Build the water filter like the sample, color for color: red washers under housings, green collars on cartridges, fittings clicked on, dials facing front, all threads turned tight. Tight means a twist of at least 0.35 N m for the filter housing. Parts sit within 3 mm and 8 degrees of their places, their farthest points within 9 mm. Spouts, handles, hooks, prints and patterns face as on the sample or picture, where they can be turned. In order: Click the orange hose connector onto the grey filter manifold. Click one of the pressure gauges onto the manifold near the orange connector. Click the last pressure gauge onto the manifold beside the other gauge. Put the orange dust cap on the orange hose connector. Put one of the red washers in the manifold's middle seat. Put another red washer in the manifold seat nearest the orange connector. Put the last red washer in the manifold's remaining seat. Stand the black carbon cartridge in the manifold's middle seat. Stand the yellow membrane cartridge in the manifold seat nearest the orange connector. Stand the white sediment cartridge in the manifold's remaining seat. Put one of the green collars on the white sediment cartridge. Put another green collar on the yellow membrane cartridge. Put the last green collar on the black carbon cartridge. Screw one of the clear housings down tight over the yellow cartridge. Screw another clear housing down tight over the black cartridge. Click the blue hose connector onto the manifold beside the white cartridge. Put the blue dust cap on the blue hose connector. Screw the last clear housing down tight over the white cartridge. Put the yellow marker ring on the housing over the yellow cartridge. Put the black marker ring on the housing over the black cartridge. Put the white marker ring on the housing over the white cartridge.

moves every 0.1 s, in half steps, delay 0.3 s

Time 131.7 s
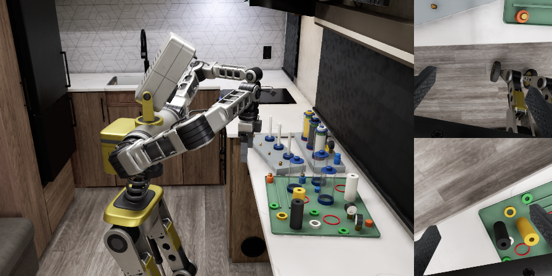C522 R534642565500600500524500597110e493598507 L548653669500600500476500403110e487602708

hold
R500494500 L500494500
R500480500e500482500 L500480500e500482500
R500464500e500464500 L500464500e500464500
R500456500e500456500 L500456500e500456500
R500460500e500458500 L500460500e500458500
R500470500e501466498 L500470500e500466500
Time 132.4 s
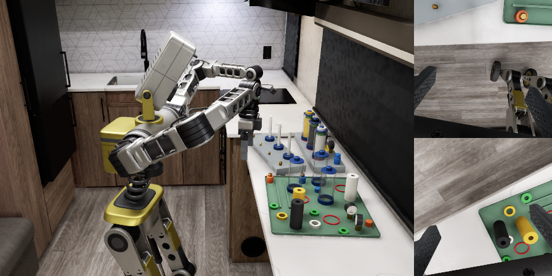C522 R534638565500600500524500597110e493594507 L548648669500600500476500403110e487598708

R500486500e501482498 L500486500
hold
hold
hold
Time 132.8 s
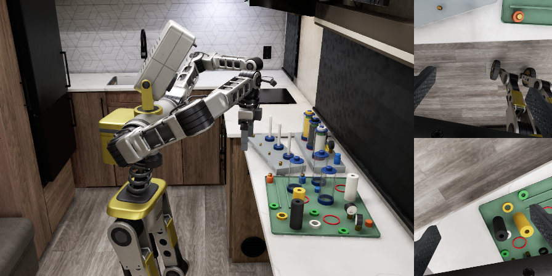C522 R534631565500600500524500597110e493587507 L548642669500600500476500403110e487591708

hold
hold
L500500500 B500500504
B500500510
B500500518
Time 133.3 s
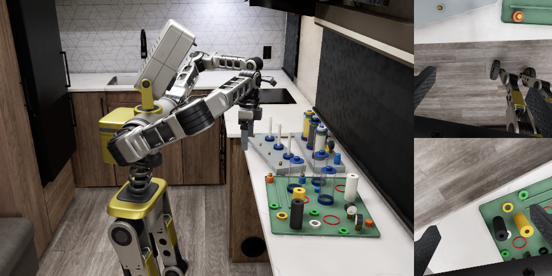C522 R534631565500600500524500597110e493587507 L548642669500600500476500403110e487591708

B500500526
R499500502 L499500502 B500500533
B500500540
B500500546
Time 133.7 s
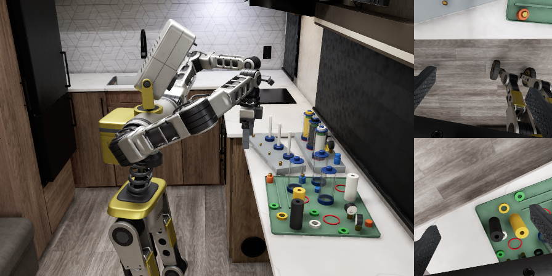C522 R535631570500600500519500598110e497587510 L544642675500600500481500402110e481591711

B500500552
B500500558
L498500501 B500500564
R499500502 B500500568
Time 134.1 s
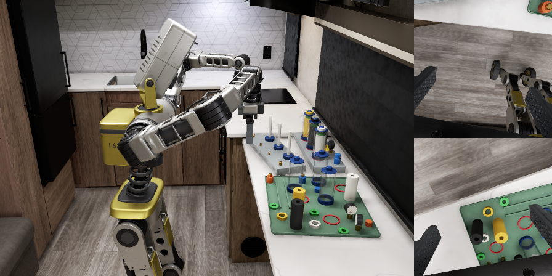C522 R537631584500600500506500600110e508587519 L532642689500600500494500400110e465591716

B500500572
B500500576
B500500580
B500500582
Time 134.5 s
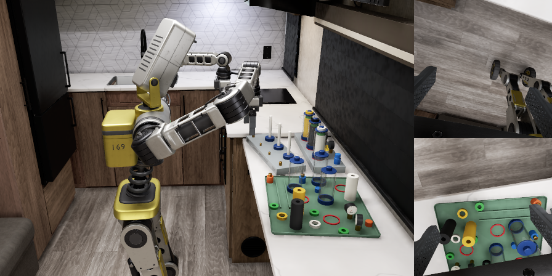C522 R538631604500600500486500599110e522587535 L511642706500600500515500401110e440591719

B500500583
B500500584
B500500585
B500500584
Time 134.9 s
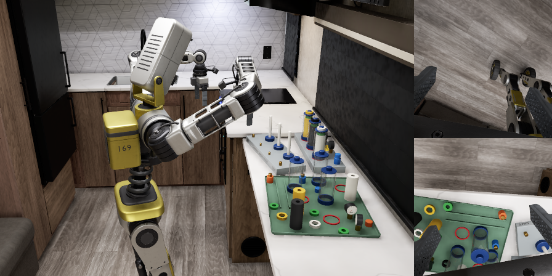C522 R532631628500600500462500593110e534587557 L482642721500600500538500408110e410591716

B500500583
R500500500 B500500582
B500500579
B500500576
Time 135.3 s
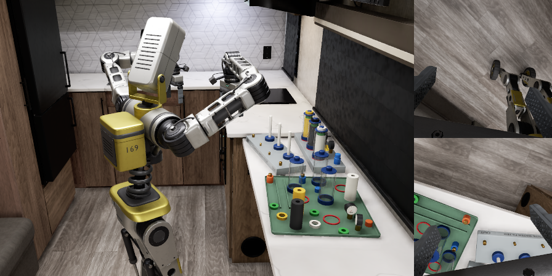C522 R521631651500600500440500580110e541587583 L449642728500600500560500420110e381591705

B500500572
B500500569
B500500564
B500500558
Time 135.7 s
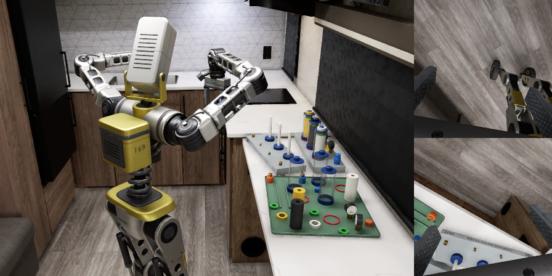C522 R506631669500600500423500564110e541587607 L418642727500600500577500436110e357591689

B500500552
B500500546
L502500501 B500500540
R502500499 B500500533
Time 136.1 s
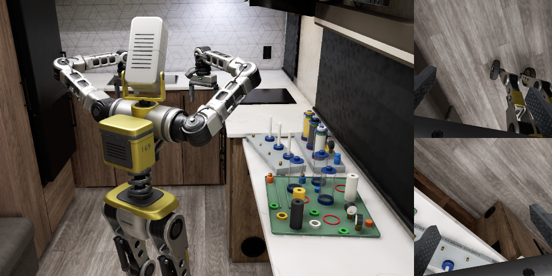C522 R491631680500600500413500550110e537587625 L395642721500600500587500451110e341591673

B500500526
B500500518
L502500501 B500500511
B501500504
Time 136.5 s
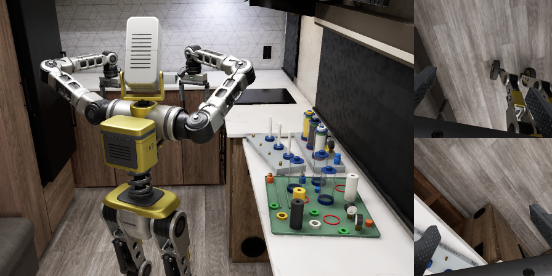C522 R483631685500600500408500540110e534587635 L382642717500600500592500460110e334591663

B508500500
R502500501 B519500499
B531500500
B542500500
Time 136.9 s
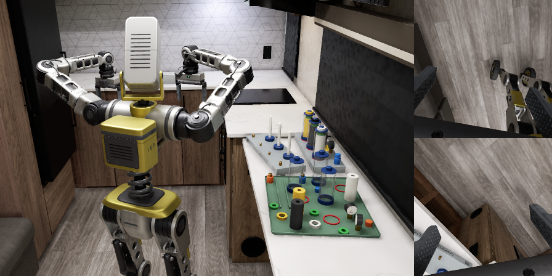C522 R481631686500600500408500538110e533587638 L381642716500600500592500462110e333591662

B551500500
B558500500
B563500501
B565500501
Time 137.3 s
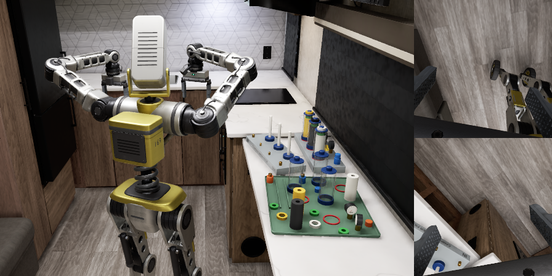C522 R488631702500600500408500539110e540587653 L387642732500600500592500462110e340591678

B566500500
B564500500
B560500500
B553500500
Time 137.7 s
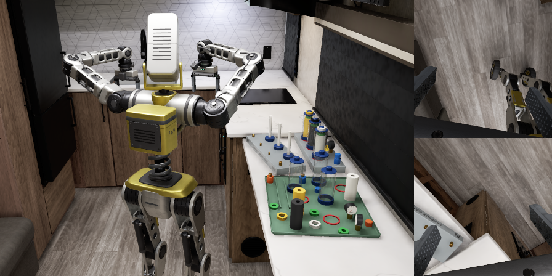C522 R499631728500600500408500538110e550587679 L398642758500600500592500462110e350591703

B546500500
B536500500
B525500500
B513500500
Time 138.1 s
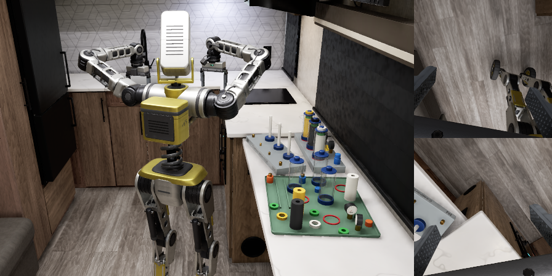C522 R508632750500600500408500538110e560587701 L407642780500600500592500462110e359591725

B504500496
B499500485
B499500469
L504500501 B500500454
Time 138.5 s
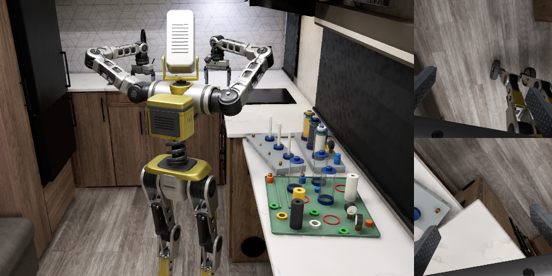C522 R511631757500600500408500539110e562587707 L410642787500600500592500461110e362591732

R504500501 B501500442
R502500499 L504500501 B501500434
B500500430
B500500431
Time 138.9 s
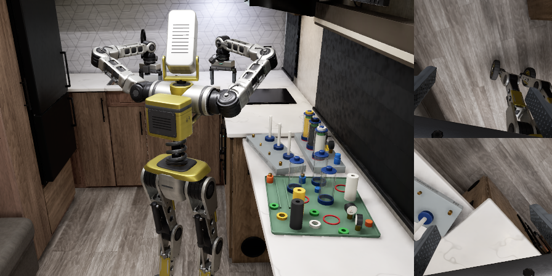C522 R522631750500600500413500550110e567587694 L426642792500600500587500450110e372591745

B500500436
R500500500 B500500445
B500500458
B500500473
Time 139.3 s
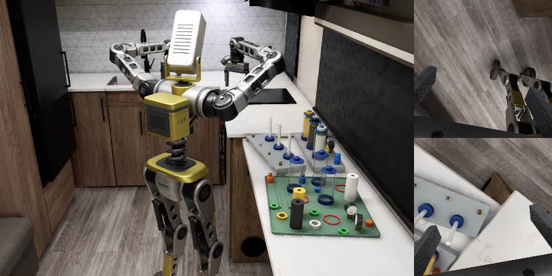C522 R538631737500600500425500567110e571587673 L453642798500600500575500434110e390590762

R498500501 L496500501 B500500488
R497500503
hold
hold
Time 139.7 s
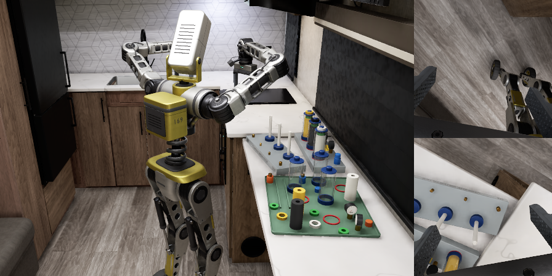C522 R544631730500600500432500573110e571587664 L465642799500600500568500427110e399591769

hold
R508510488500504500460
R516524474500508500460
R531542453500514500460
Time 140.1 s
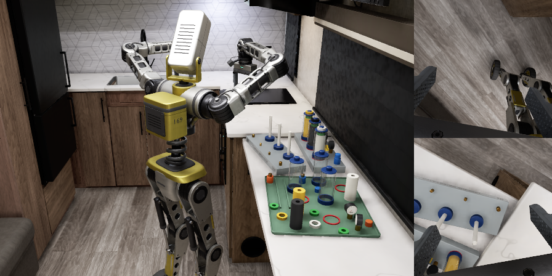C522 R544631730500600500432500573110e571587664 L464642799500600500569500427110e399591769

R542556435500520500462
R546564424500524500500
R544566421500524500500e533530416
R540566420500524500500e528532414
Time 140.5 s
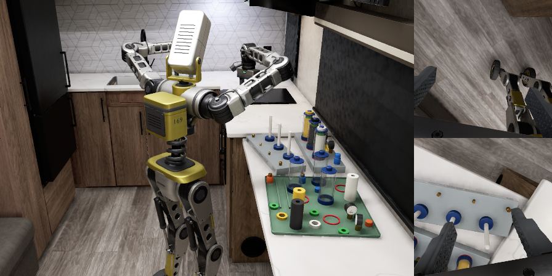C522 R550640721500600500439500579040e577591655 L464642799500600500568500427110e399591769

R537566419500522500500e522534413
R533566416500522500500
R531566415498524499500
R528566414498524499500
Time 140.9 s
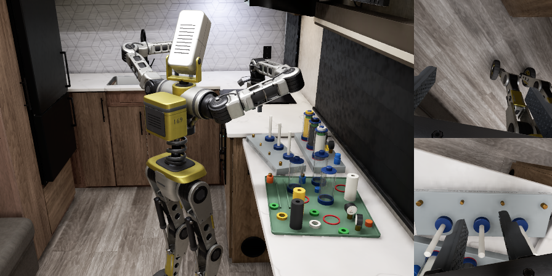C522 R559654704500600501454499589039e584598636 L464642799500600500568500427110e399591769

R524566413500524500500
R520564412500524500500
R516566411498524499500
R514566410498522499500
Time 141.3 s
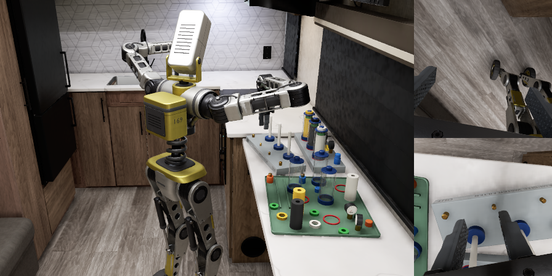C522 R565668685500600501471499596039e585608616 L464642799500600500568500427110e399591769

R510566411500522500500
R506566410500524500500
R503564411500524500500
R501558421498522499500
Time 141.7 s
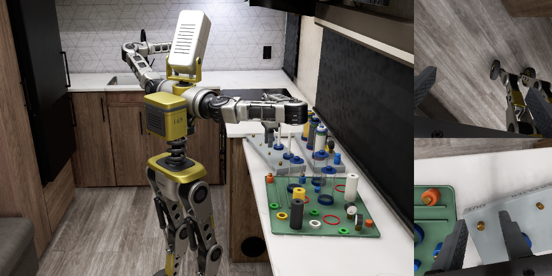C522 R568683666500600501488499599039e577619595 L464642799500600500568500427110e399591769

R497550432498518499500
R498536451498512499500
R498522470500508500500
R500510487e483510487
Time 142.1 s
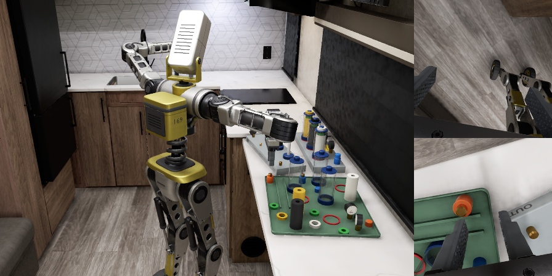C522 R568695649500600500504500600039e564626578 L464642799500600500569500427110e399591769

R499502496
hold
hold
R498512499
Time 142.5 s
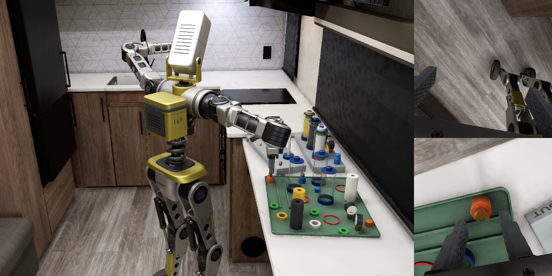C522 R568698645500600500507500600039e559628575 L464642799500600500568500427110e399591769

R495528496500498500500
R495544496
R499552498
R500544500
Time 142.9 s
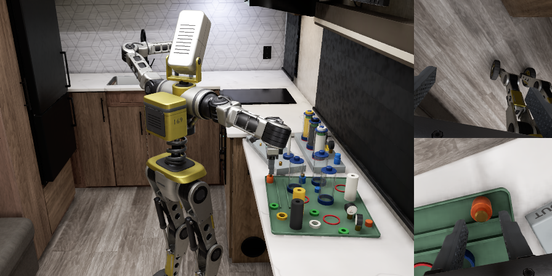C522 R567701644500600500507500600039e560628575 L464642799500600500568500427110e399591769

R500528500
R500514500
hold
hold
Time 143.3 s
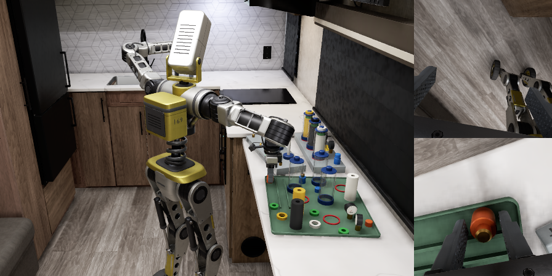C522 R567710644500600500506500600039e563627578 L464642799500600500568500427110e399591769

hold
R500498500500500500480
hold
hold
hold
